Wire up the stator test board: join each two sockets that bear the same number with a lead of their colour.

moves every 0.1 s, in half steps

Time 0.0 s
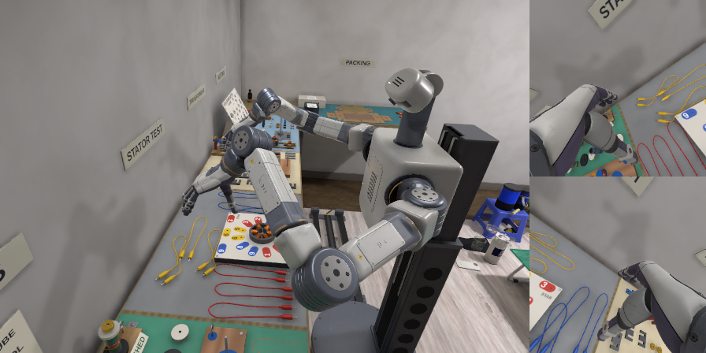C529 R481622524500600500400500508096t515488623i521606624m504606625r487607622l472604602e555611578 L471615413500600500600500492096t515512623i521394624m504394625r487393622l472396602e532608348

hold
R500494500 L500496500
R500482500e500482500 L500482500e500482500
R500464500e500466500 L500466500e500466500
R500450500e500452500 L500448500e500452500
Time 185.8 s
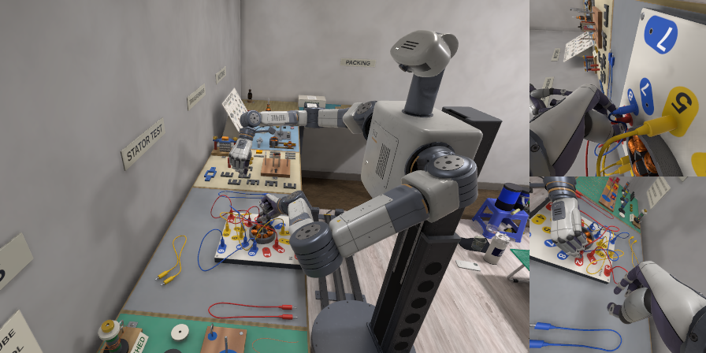C529 R484648523500600500466500406008t515530625i515563625m506543574r490540566l479539559e562606583 L502675485427568506492500400000t514463623i516442625m506456565r491460558l479460552e534617379

L500498500
L499506496498498500500e498496502
L499510496498500498500t505466483i507536480r500499500
L502502500498500500500t503480492i504523490m500499503r500500503l500500502
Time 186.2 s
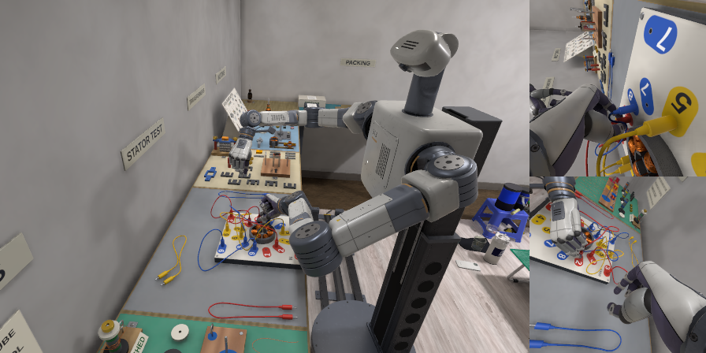C529 R484648523500600500466500406008t515530625i515563625m506543574r490540566l479539559e562606583 L502675485427568506492500400000t514463623i516442625m506456563r490459557l478459552e534617379

L502498502500500500500t501498499i500504498m500501505r500499505l500501504
Lt501507501i499495500m500501507r500501507l501502507
L500498500t501507501m500500504r500500504
Lt501506501i499495500m500500503r500500503
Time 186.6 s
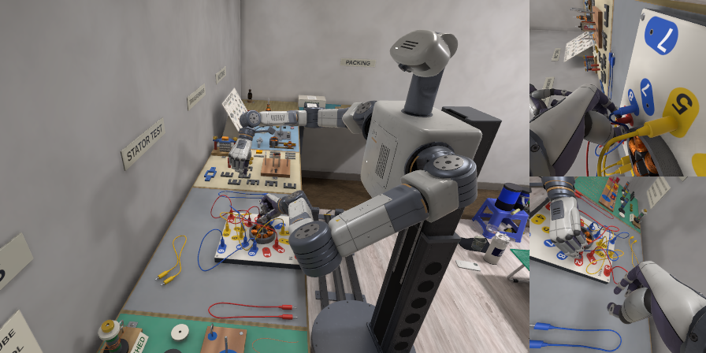C529 R484648523500600500466500406008t515530625i515563625m506543574r490540566l479539559e562606583 L503675485427568506492500400006t515468624i515438625m507456570r490459564l479461558e534617379

L500498500t501505500i500498500m500500502r500500502l500500502
Lm500500502l500500501
R500504502500498498500 L500500500m500500502
R513522514497492484500 L512490499m500500502
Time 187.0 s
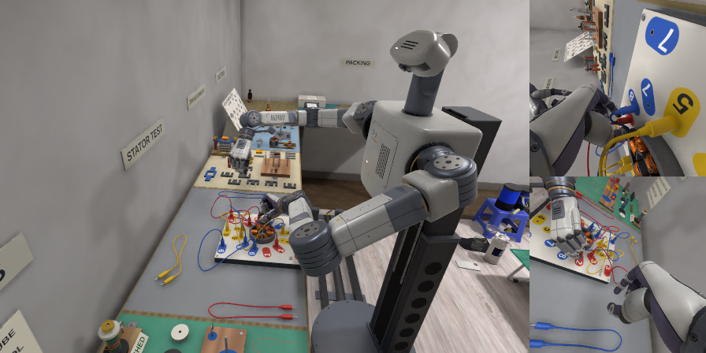C529 R485648523501600500467500406008t515530625i515563625m506543574r490540566l479539559e561606583 L503675485427568506492500400010t515471624i515436625m507456572r490459566l479461560e534617379

R530546526493486465500 L526476499
R543568538489482449500 L534448495504496491500t500499501m500500502
R548580541488478441500 L531422493508490478500t500498500
R551586540487478439500 L518396480510482461500e478420474
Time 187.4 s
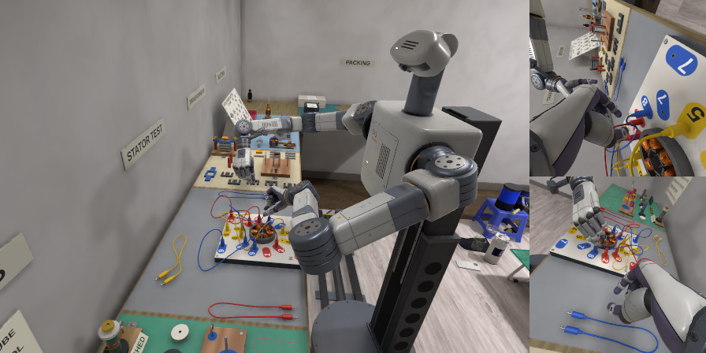C529 R493659529530595495477502403008t515530625i515563625m506543574r490540566l479539559e558611580 L508666484431572506495503400010t516471625i515436625m507457574r490459566l479461560e533613377

R551588536488478441500 L510388459512478448500
R547582529490482453500 L506404423514474442500
R541570518493486467500 L512436393516474441500
R526542507 L515466370516474441500
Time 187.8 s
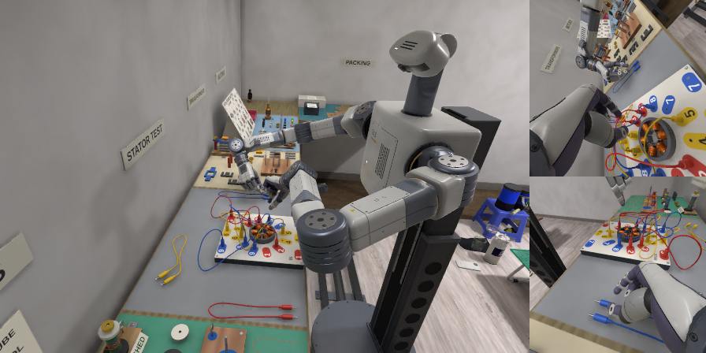C529 R504676535561579494490499400008t515530625i515563625m506543574r490540566l479539559e552619571 L512648468464593505516511402009t516470624i515436625m507457574r490459566l479461560e533597363

R511518502501498494500 L517482366516474441500e571454373
L514490362516474439500
R500500500 L514494364516474441500
L514496364516474441500
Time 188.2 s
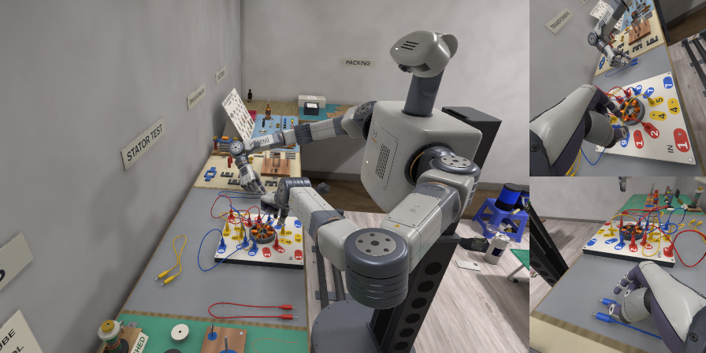C529 R505677535562579494491500400008t515530625i515563625m506543574r490540566l479539559e551621570 L516646445496599511534512407009t516470624i515436625m507457574r490459566l479461560e549590339

L514498362516474441500
R500500500 L516502362516474441500
L519506367515476444500
L524512391511482455500
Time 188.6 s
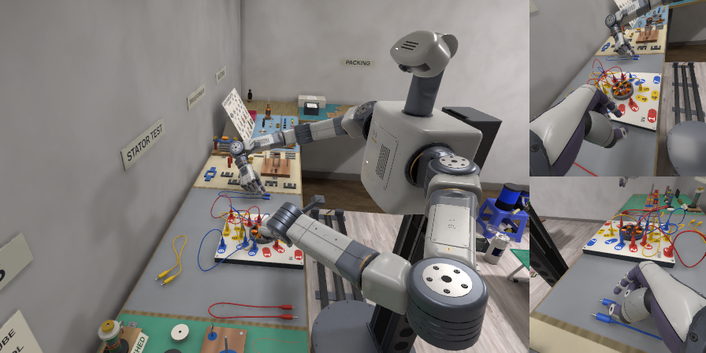C529 R505677535561579494491500400008t515530625i515563625m506543574r490540566l479539559e551620571 L522646417534591525554503416009t516470624i515436625m507457574r490459566l479461560e569591324

L524518421508488472500
L517518455503494485500e534498485
L508510482
hold
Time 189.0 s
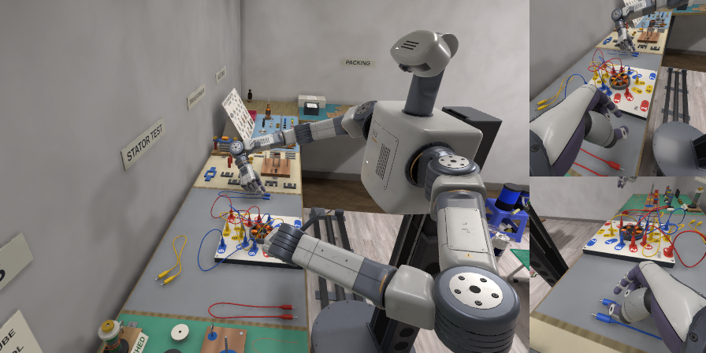C529 R505676535561579494491500400008t515530625i515563625m506543574r490540566l479539559e551620570 L525648409541587529558500419009t516470624i515436625m507457574r490459566l479461560e577591320

hold
hold
R512516499
R522532497
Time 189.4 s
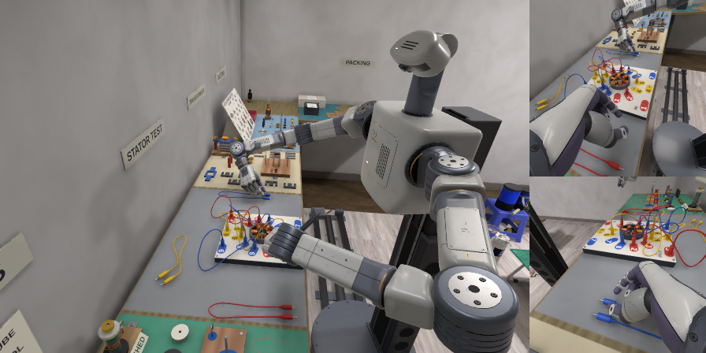C529 R506678535562579494491500400008t515530625i515563625m506543574r490540566l479539559e552621571 L525648409541587529558500418009t516470624i515436625m507457574r490459566l479461560e577591320

R522540499e513506505
R512532499t500505500i500496500
R504520501
R502512498t500505500i501496500
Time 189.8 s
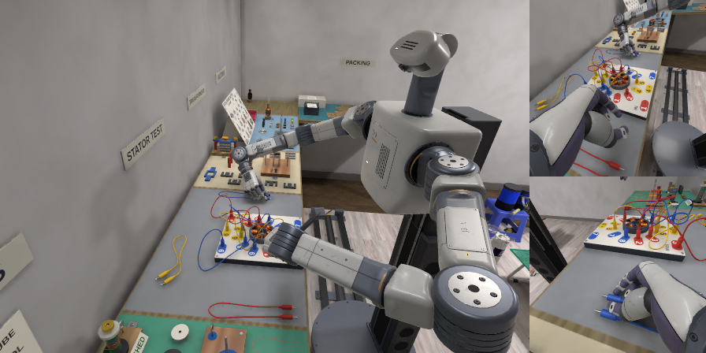C529 R508684535562579494491500400003t516533625i516560625m506543574r490540566l479539559e553622571 L525648409541587529558500418009t516470624i515436625m507457574r490459566l479461560e577591320

Rt499505500i501495500
Rt498506499
Rt498504498i500498499
Rt499510496i501492496m500500498r500501498l500501499
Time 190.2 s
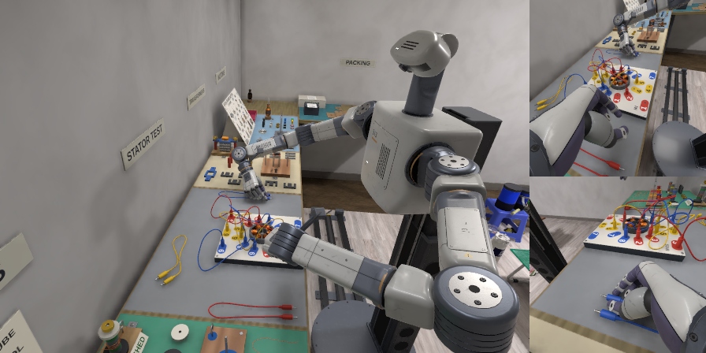C529 R508684535561579494491500400001t517534625i516558626m506543574r490540566l479539559e553622571 L525648409541587529558500418009t516470624i515436625m507457574r490459566l479461560e577591320

Rt500516494i502486494m500500497r500500497l501500497
R500496500500500502500t500517494i503484494
R502478498499500504500m500500497r500500497l501501497
R504452497495496513500t500514496i502488496m500500497r500500497l501501497
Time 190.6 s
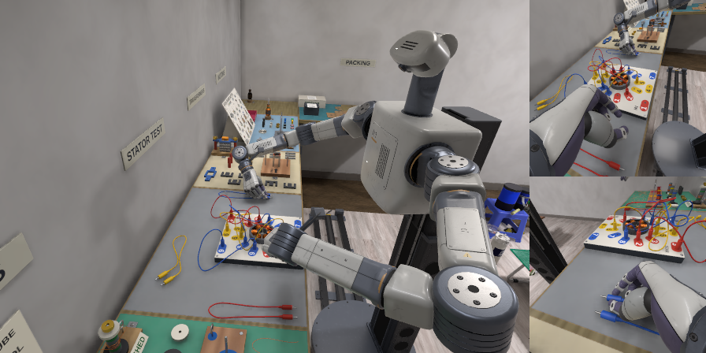C529 R508683535561579495491500400000t516536624i517557625m507544571r490540563l479539556e554621572 L525648409541587529558500418009t516470624i515436625m507457574r490459566l479461560e577591320

R507430494491490526500t501509498i500493498m500500497
R511412492488484539500t501507498i499494498m500500497r500500497l500500498
R512402487484480548500m500500497l500500498
R515398474483480553500t501508497i501491497m500500497r500501497
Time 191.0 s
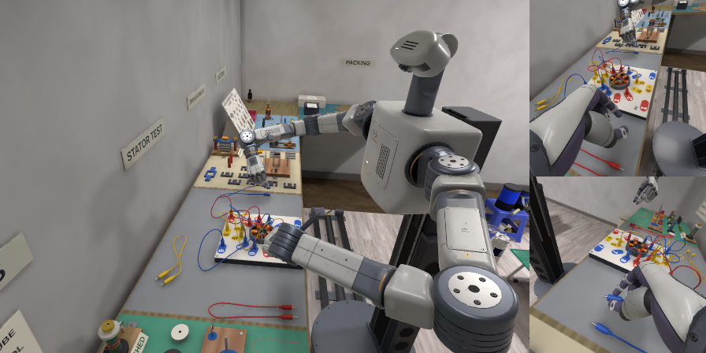C529 R509667533541591493501492400000t516536624i516558625m507544567r490540559l479540553e562614581 L525648409541587529558500418009t516470624i515436625m507457574r490459566l479461560e577591320

R521410455481480555500t502510496i502490496m500500497l500501498
R529430433481478555500t502512496i502488496m500500497e549452537
R533454415481478555500t502514495i502487495m500501498r499501499e543462528
R535472405481478555500t502516495i502486495m500501498r499501499l500501499e535472519
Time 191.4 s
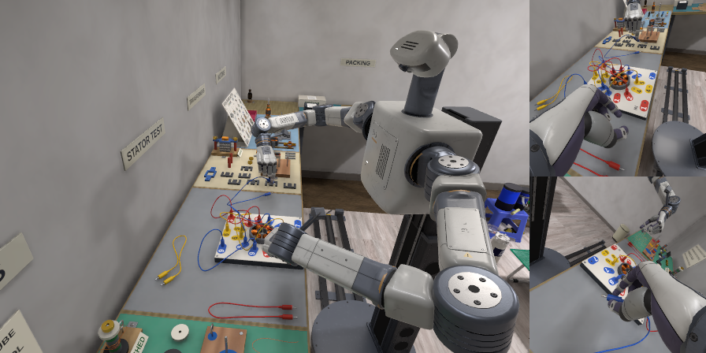C529 R513653521506599485521484403000t516536624i516557625m507544564r490541557l479541552e572604589 L525648409541587529558500418009t516470624i515436625m507457574r490459566l479461560e577591320

R535486403481480553500t502517494
R535492403481480555500i503485494r500501499
R534494401481478555500
R532500401481478555500
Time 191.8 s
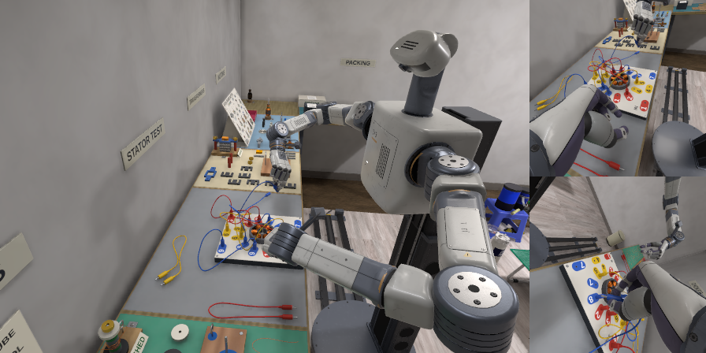C529 R518650502473592472540485410000t516536624i517557625m507545563r490542556l478542551e577602591 L525648409541587529558500418009t516470624i515436625m507457574r490459566l479461560e577591320

R530512400481478555500
R525534413481478555500
R518560429483478555500
R509580453484482550500
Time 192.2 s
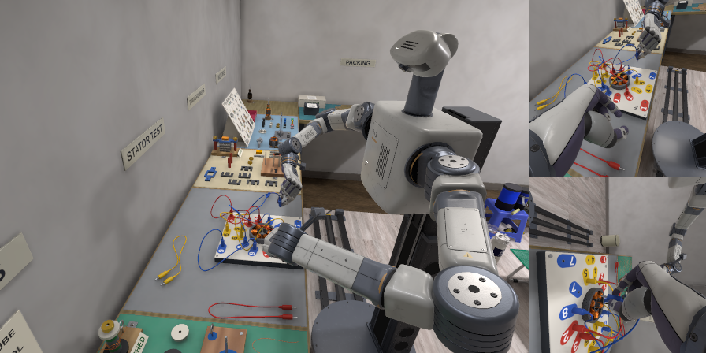C529 R522655484447573456558493419000t516536624i517557625m507545563r490542556l478542551e578611588 L525648409541587529558500418009t516470624i515436625m507457574r490459566l479461560e577591320

R503582475486484542500e521550485
R496572493492490528500
R495554497497494513500t502511497i500490497r500501499
R495534497t502506498i500494498
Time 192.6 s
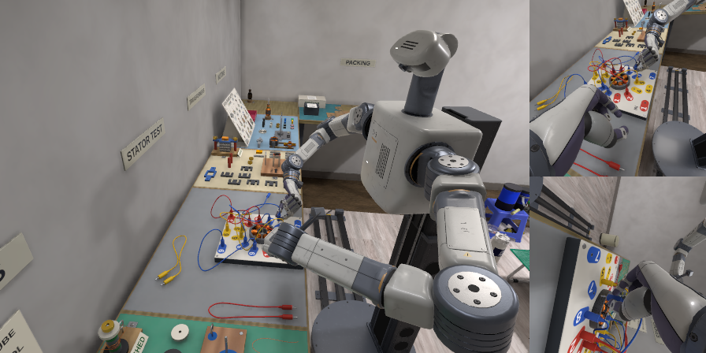C529 R521669480437558447564500424000t516536624i517558625m507545563r490542556l478542551e582620585 L525648409541587529558500418009t516470624i515436625m507457574r490459566l479461560e577591320

R498516498r500501500
R500504500500500500500m500500501
Rl500500501
hold
R500500500
R500504498504500501500
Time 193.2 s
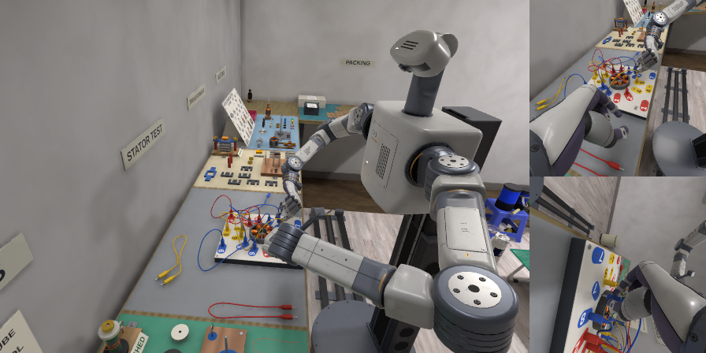C529 R521671480437557447565500424001t518536624i516558625m507545563r490543556l478542551e582621585 L525648409541587529558500418009t516470624i515436625m507457574r490459566l479461560e577591320

R497510496507500503500
R499512496
R500512500502500500500
R500510502
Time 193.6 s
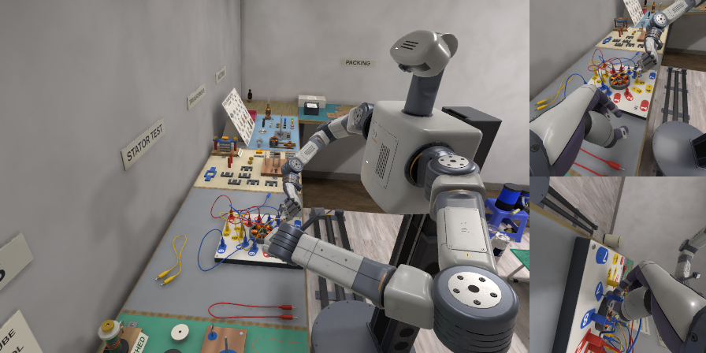C529 R521673479437558449565503424001t518536624i516558625m507545563r490543556l478542552e581622584 L525648409541587529558500418009t516470624i515436625m507457574r490459566l479461560e577591320

R500508500
R500506500502500500500
R500506500
R498506500
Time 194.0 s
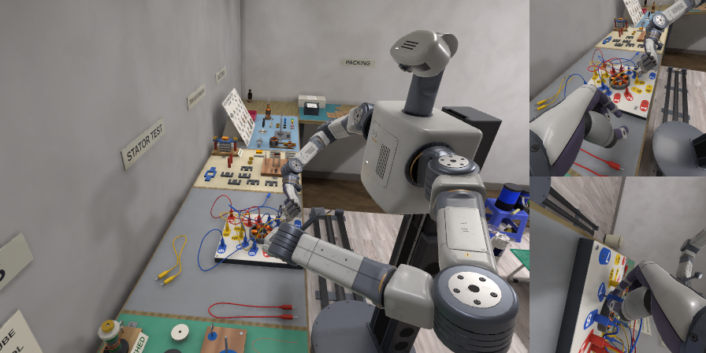C529 R521674479437559449565503424001t517535624i516558625m507545563r490543556l478542552e581622584 L525648409541587529558500418009t516470624i515436625m507457574r490459566l479461560e577591320

R498508500
R500508500t500509498i501492497
R500508500t500510497i501490496
R500506500t500507498i501493498
